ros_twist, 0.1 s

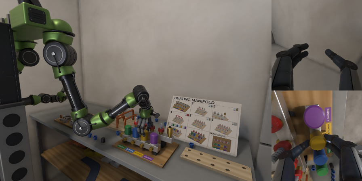R 349 -557 113, -10 1 -99, -99 5 10, 33, tips 0 -24 144, 12 26 146, -12 26 146. L 394 220 285, 88 0 47, 47 0 -88, 44, tips 0 31 145, 12 -30 147, -12 -30 147. Base. Camera -307 -941 481, 81 56 -17, 57 -82 0

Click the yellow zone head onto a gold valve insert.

right_twist: {linear: {x: 0.008, y: -0.008, z: -0.029}, angular: {x: 0.00, y: 0.00, z: 0.00}}
right_gripper: {position: 0.018}
right_thumb: {thumb_x: 0.000, thumb_y: -0.069, thumb_z: 0.049}
right_index: {index_x: 0.000, index_y: 0.065, index_z: 0.033}
right_middle: {middle_x: 0.000, middle_y: 0.055, middle_z: 0.033}
left_twist: {linear: {x: 0.000, y: 0.000, z: 0.000}, angular: {x: 0.00, y: 0.00, z: 0.00}}
left_gripper: {position: 0.044}
left_thumb: {thumb_x: 0.000, thumb_y: 0.000, thumb_z: 0.000}
left_index: {index_x: 0.000, index_y: 0.000, index_z: 0.000}
left_middle: {middle_x: 0.000, middle_y: 0.000, middle_z: 0.000}
cmd_vel: {linear: {x: 0.000, y: 0.000}, angular: {z: 0.00}}
